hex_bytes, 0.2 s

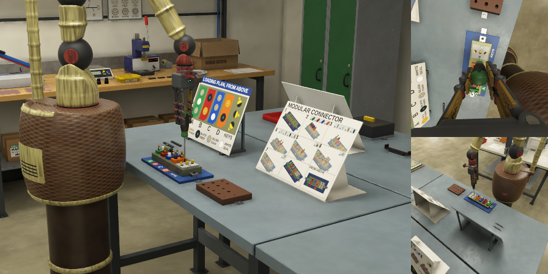R -79 504 2142, -1 100 0, -72 -1 -69, 31. Base. Camera 725, 0 26 97, 100 0 0

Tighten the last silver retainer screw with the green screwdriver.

8008008007FD7F9B72FFF800800800
